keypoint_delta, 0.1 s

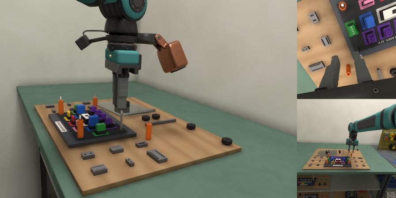R -61 144 563, -1 100 0, -40 -1 92, 27. Camera 256, 1 23 97, 100 -5 0

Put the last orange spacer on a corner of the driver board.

R553517514502499500502500500
